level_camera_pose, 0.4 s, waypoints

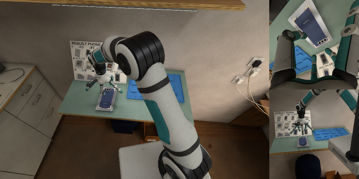R -190 691 545, 1 100 2, 9 -2 100, 74, tips 0 -45 146, 112 -37 130, 27 37 146, -26 36 145, -111 -36 131. Base. Camera 817, 0 79 61, 100 0 0
R452673386501600502509498600074t500500500i500500500m500500500r500500500l500500500 B500500500

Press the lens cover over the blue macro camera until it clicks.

R452668381501600500509500600108t500482501i501500499m510514501r489515502l498499498 B499500500
